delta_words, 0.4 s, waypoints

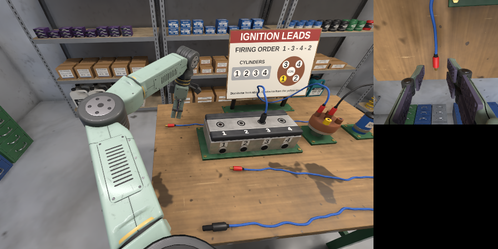R -49 444 592, -20 98 0, 5 0 -100, 40. Base. Head -6 42. Camera 540, 0 66 75, 100 0 0

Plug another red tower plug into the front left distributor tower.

R left 18 down 73 near 1 ccw 1 B500500500
